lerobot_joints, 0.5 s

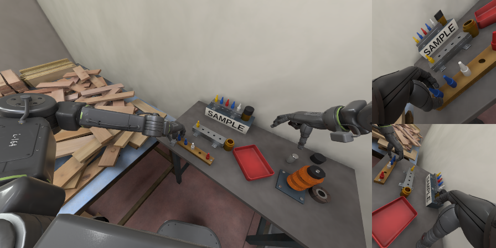R joints 87 83 -75 125 89 -63 12, 446 -276 182, 0 0 -100, 85 53 0, 81, tips 13 -11 103, 20 89 104, 5 90 105, -9 33 56, -18 33 51. L joints 92 50 -113 124 39 -49 68, 479 109 35, 7 -3 -100, -88 46 -8, 21, tips 13 -23 104, 20 -56 105, 5 -56 105, -8 -34 56, -18 -33 50. Torso joints 703. Base. Camera 132 13 513, 67 12 -73, 17 -98 0
{"right_j1.pos": 86.6, "right_j2.pos": 82.6, "right_j3.pos": -75.0, "right_j4.pos": 124.9, "right_j5.pos": 89.1, "right_j6.pos": -63.4, "right_j7.pos": 11.8, "right_grip.pos": 100, "right_thumb_x.pos": 12.7, "right_thumb_y.pos": -10.6, "right_thumb_z.pos": 103.2, "right_index_x.pos": 19.7, "right_index_y.pos": 89.0, "right_index_z.pos": 104.3, "right_middle_x.pos": 5.5, "right_middle_y.pos": 89.6, "right_middle_z.pos": 105.3, "right_ring_x.pos": -8.6, "right_ring_y.pos": 33.4, "right_ring_z.pos": 55.9, "right_little_x.pos": -18.0, "right_little_y.pos": 32.8, "right_little_z.pos": 50.6, "left_j1.pos": 92.2, "left_j2.pos": 50.4, "left_j3.pos": -112.7, "left_j4.pos": 123.9, "left_j5.pos": 38.8, "left_j6.pos": -48.8, "left_j7.pos": 68.2, "left_grip.pos": 25, "left_thumb_x.pos": 12.9, "left_thumb_y.pos": -22.6, "left_thumb_z.pos": 104.2, "left_index_x.pos": 20.0, "left_index_y.pos": -55.8, "left_index_z.pos": 105.0, "left_middle_x.pos": 5.0, "left_middle_y.pos": -55.6, "left_middle_z.pos": 104.8, "left_ring_x.pos": -8.4, "left_ring_y.pos": -34.0, "left_ring_z.pos": 55.5, "left_little_x.pos": -18.3, "left_little_y.pos": -33.1, "left_little_z.pos": 49.7, "t1.pos": 703.3, "forward.pos": 0.0, "left.pos": 0.0, "turn_left.pos": 0.0}

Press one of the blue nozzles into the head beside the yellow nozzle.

{"right_j1.pos": 86.6, "right_j2.pos": 82.6, "right_j3.pos": -75.0, "right_j4.pos": 124.9, "right_j5.pos": 89.1, "right_j6.pos": -63.4, "right_j7.pos": 11.8, "right_grip.pos": 100, "right_thumb_x.pos": 12.5, "right_thumb_y.pos": -10.3, "right_thumb_z.pos": 103.3, "right_index_x.pos": 19.8, "right_index_y.pos": 89.0, "right_index_z.pos": 104.3, "right_middle_x.pos": 5.5, "right_middle_y.pos": 89.6, "right_middle_z.pos": 105.3, "right_ring_x.pos": -8.7, "right_ring_y.pos": 33.5, "right_ring_z.pos": 55.7, "right_little_x.pos": -18.1, "right_little_y.pos": 33.0, "right_little_z.pos": 51.1, "left_j1.pos": 92.2, "left_j2.pos": 50.2, "left_j3.pos": -112.6, "left_j4.pos": 123.8, "left_j5.pos": 38.8, "left_j6.pos": -48.8, "left_j7.pos": 68.3, "left_grip.pos": 9, "left_thumb_x.pos": 13.0, "left_thumb_y.pos": -29.0, "left_thumb_z.pos": 104.2, "left_index_x.pos": 20.0, "left_index_y.pos": -48.2, "left_index_z.pos": 105.1, "left_middle_x.pos": 5.0, "left_middle_y.pos": -48.0, "left_middle_z.pos": 104.9, "left_ring_x.pos": -8.4, "left_ring_y.pos": -33.3, "left_ring_z.pos": 54.9, "left_little_x.pos": -18.1, "left_little_y.pos": -33.1, "left_little_z.pos": 49.8, "t1.pos": 703.3, "forward.pos": 0.1, "left.pos": 0.1, "turn_left.pos": 0.0}
